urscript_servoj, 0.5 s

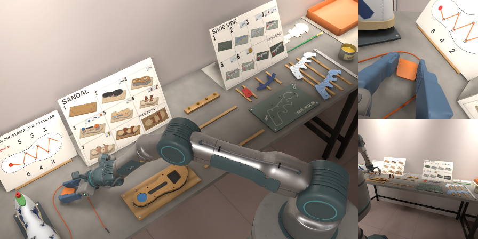R joints -52 80 65 157 22 12, 534 693 25, 39 72 -58, 90 -43 6, 44. Torso joints 301. Base. Camera -394 540 1354, 63 -20 -75, -30 -95 0
servoj([-0.9006, 1.3989, 1.1363, 2.7331, 0.3756, 0.2077])
rq_move(129)
set_torso([0.301])
set_base([0.000, 0.000, 0.0000])

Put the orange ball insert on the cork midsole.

servoj([-0.8043, 1.1960, 1.4943, 2.4429, 0.5511, 0.2870])
rq_move(157)
